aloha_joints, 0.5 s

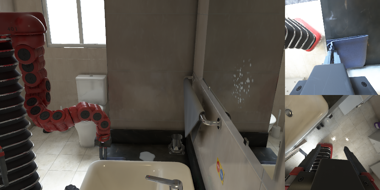R joints 52 35 -34 3 14 -36 19, 655 -169 1168, 0 0 -100, 0 -100 0, 80. L joints 49 2 -29 28 -62 -36 67, 393 361 875, -4 -3 -100, 71 71 -5, 8. Torso joints 836. Camera 1330 -220 1626, -70 64 -33, 67 74 0
[0.852, 0.034, -0.498, 0.486, -1.082, -0.636, 1.169, 0.10, 0.916, 0.607, -0.591, 0.058, 0.245, -0.630, 0.334, 1.00, 0.836]

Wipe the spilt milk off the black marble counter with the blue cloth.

[0.852, 0.036, -0.501, 0.493, -1.076, -0.631, 1.148, 0.07, 0.912, 0.607, -0.589, 0.059, 0.245, -0.631, 0.332, 1.00, 0.836]
